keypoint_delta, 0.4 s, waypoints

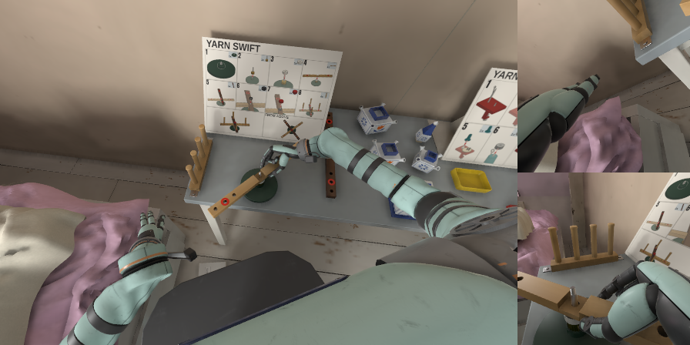R 47 606 354, -52 71 -47, -70 -4 72, 14, tips 16 19 105, 14 54 106, 6 38 53. L -239 618 133, -12 99 -7, 49 0 -87, 24, tips 47 -87 63, 23 -120 82, 4 -127 88. Base. Camera 671, 3 87 49, 100 -4 0

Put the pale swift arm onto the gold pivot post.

R500500500503501497496501503t500497500i501503500m500500500 L500500500502500496498500504t500500500i500499499m500497496 B500500500
